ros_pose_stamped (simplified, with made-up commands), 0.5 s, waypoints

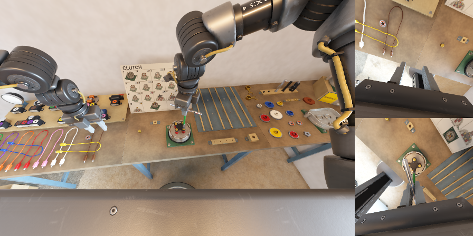R 441 -33 245, 0 0 -100, 92 -39 0, 8. L 386 345 193, 0 0 -100, 22 -98 0, 43. Base. Head 0 54. Camera 123 0 640, 58 0 -81, 0 -100 0
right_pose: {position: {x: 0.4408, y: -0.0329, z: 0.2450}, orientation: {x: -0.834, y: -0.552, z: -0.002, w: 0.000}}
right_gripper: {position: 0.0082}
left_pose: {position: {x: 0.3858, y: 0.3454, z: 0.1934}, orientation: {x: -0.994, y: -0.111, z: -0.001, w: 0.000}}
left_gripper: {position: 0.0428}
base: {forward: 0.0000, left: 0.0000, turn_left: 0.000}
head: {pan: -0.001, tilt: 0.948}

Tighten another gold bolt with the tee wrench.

right_pose: {position: {x: 0.4580, y: -0.0202, z: 0.2433}, orientation: {x: -0.832, y: -0.551, z: -0.053, w: 0.036}}
right_gripper: {position: 0.0003}
left_pose: {position: {x: 0.3859, y: 0.3454, z: 0.1933}, orientation: {x: -0.994, y: -0.106, z: 0.000, w: 0.000}}
head: {pan: -0.006, tilt: 0.947}
